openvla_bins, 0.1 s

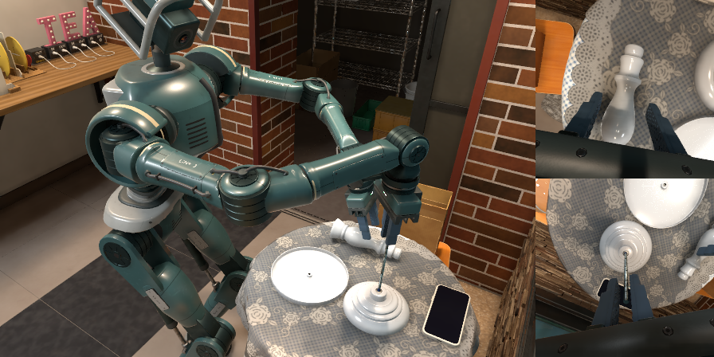R 250 117 886, 0 84 54, -16 -53 83, 15. L 275 132 1146, 28 88 38, -51 47 -72, 58. Base. Camera 1562, -1 -84 -54

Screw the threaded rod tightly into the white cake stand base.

129 128 129 128 128 128 34 128 128 128 128 128 128 134 128 128 128
